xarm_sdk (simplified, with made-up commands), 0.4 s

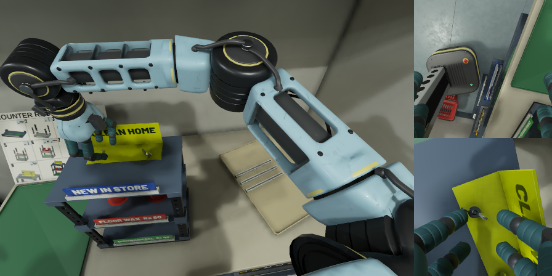R 535 9 1232, 19 -8 -98, 70 -69 19, 27, tips 19 -22 131, 19 21 131, -19 21 131, -19 -21 131. L 332 402 1121, -1 -9 -100, 99 -17 0, 112, tips 19 66 131, 19 -66 131, -19 -66 131, -19 66 131. Base. Head -32 44. Camera 123 -41 1576, 61 -38 -70, -53 -85 0
right.set_servo_cartesian([535.1, 9.4, 1232.1, 169.0, -4.3, 45.9])
right.set_gripper_position(202)
right.move_thumb(18.8, -21.7, 131.2)
right.move_index(18.6, 21.1, 131.3)
right.move_middle(-18.6, 21.5, 130.8)
right.move_ring(-18.6, -21.1, 131.1)
left.set_servo_cartesian([332.5, 401.8, 1120.7, 179.9, 5.2, 80.3])
left.set_gripper_position(850)
left.move_thumb(18.8, 66.4, 130.9)
left.move_index(18.6, -65.9, 130.7)
left.move_middle(-18.6, -66.0, 130.9)
left.move_ring(-18.6, 65.7, 130.8)
base.move(0.0, 0.0, 0.0)
head.move(-31.9, 44.1)

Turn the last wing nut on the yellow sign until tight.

right.set_servo_cartesian([533.9, 7.3, 1231.2, 167.0, 0.3, 64.7])
right.move_thumb(18.8, -22.3, 131.2)
right.move_index(18.6, 21.0, 131.4)
right.move_middle(-18.6, 21.6, 130.8)
right.move_ring(-18.6, -21.5, 131.2)
left.move_thumb(18.8, 66.2, 131.0)
left.move_index(18.6, -66.0, 130.6)
left.move_middle(-18.6, -66.9, 131.3)
left.move_ring(-18.6, 65.8, 130.7)
base.move(0.0, -0.1, 0.0)
